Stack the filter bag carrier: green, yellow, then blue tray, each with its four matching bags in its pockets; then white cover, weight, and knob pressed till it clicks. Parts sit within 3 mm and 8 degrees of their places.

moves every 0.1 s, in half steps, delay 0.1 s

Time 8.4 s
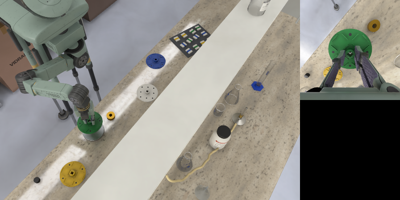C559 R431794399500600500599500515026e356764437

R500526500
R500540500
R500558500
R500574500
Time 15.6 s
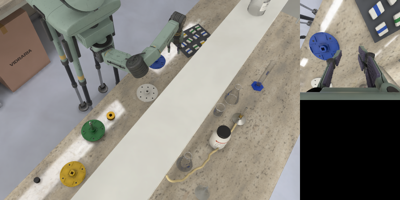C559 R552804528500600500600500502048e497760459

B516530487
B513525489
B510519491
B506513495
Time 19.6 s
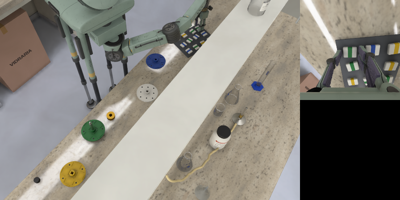C559 R597821599500600500549500413048e541770530

hold
R500500500
hold
hold
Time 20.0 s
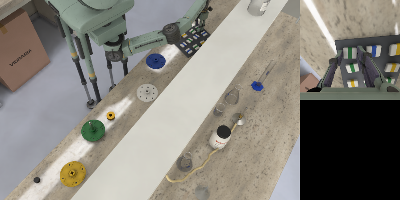C559 R597822599500600500549500413038e541771529

hold
hold
hold
R500486500
R498470498
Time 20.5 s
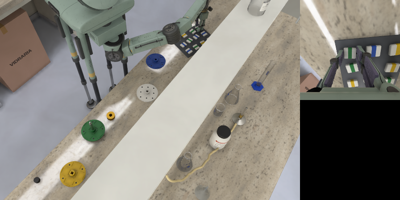C559 R597822599500600500549500413035e541771529

R492456491
R482456481
R469458463
R455464446498498500500
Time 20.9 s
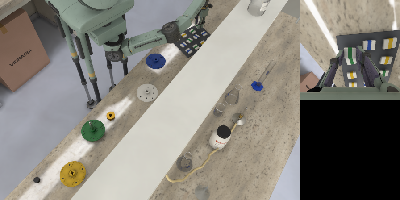C559 R594812596501600501549500413035e539765524

R441474428
R431482416500498502500e482490387
R425488408500496502500e477502380
R423492405500494502500
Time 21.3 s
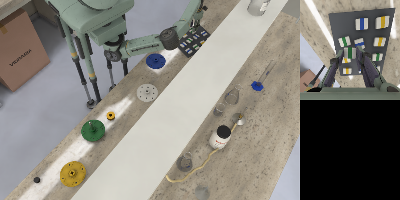C559 R582808582501600500550500413035e537761509

R423496409498494502500
R423498409498494502500
R423500409498492502500
R423500409501492504500
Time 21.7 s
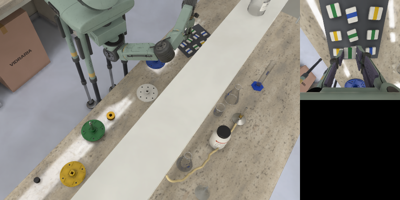C559 R567807563501600500554499416035e528760485

R423500407501494504500
R423500409498494502500e434516411
R423500407498492502500
R421500407498492502500
